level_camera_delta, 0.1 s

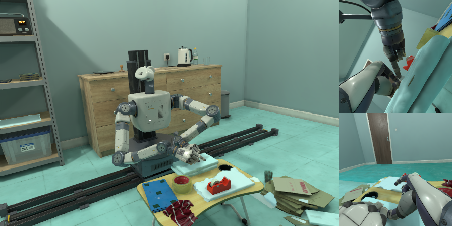R 140 623 1195, 76 63 16, 45 -34 -83, 52, tips 10 2 125, 21 93 125, 6 45 63, -10 43 56, -22 42 51. L 140 650 1245, 60 56 -57, -1 71 70, 0, tips 16 -45 122, 16 -55 126, 6 -45 62, -10 -43 56, -22 -42 51. Base. Camera 978, -1 27 96, 100 5 0

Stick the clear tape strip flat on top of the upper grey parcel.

R500505504500500500502t502498499m500499501r500499500l501499501 L500500500500500500501t501491496i502511496m500500500r500500500l500500500 B500500500
